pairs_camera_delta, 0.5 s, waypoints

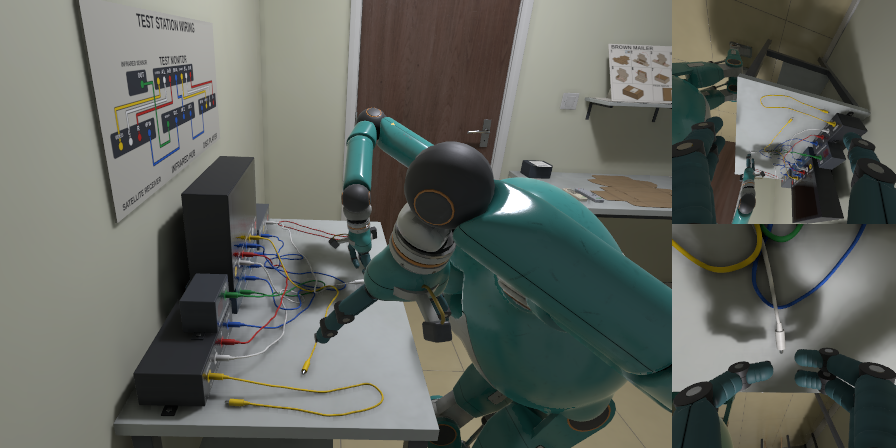R 76 129 1180, 11 82 56, -29 -51 81, 20, tips 0 -19 129, 12 18 130, -12 18 130. L 58 126 522, -15 67 73, -96 6 -26, 126, tips 0 75 145, 12 -74 147, -12 -74 147. Base. Camera 613, 4 -92 -38

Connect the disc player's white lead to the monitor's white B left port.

R: position x=-17 y=+35 z=+13 rotation rx=-0.1 ry=+0.4 rz=-1.0 grip=+1 thumb thumb_x=+0 thumb_y=-1 thumb_z=+0 index index_x=+0 index_y=+0 index_z=+0 middle middle_x=+0 middle_y=+1 middle_z=+0 | L: position x=+0 y=+0 z=+0 | base forward=+0 left=+0 turn_left=+0.0
